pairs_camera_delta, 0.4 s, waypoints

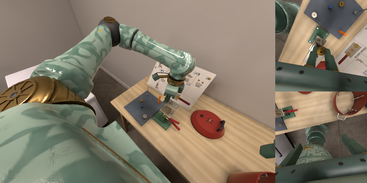R 278 138 135, 0 67 74, 70 53 -47, 110. L 159 35 490, -1 65 76, 43 -68 59, 22. Base. Camera 622, 0 -66 -75

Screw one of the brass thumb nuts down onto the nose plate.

R: position x=+0 y=+0 z=+0 | L: position x=+0 y=+1 z=+0 rotation rx=+0.0 ry=+34.0 rz=+39.6 grip=-4 | base forward=+0 left=+0 turn_left=+0.0
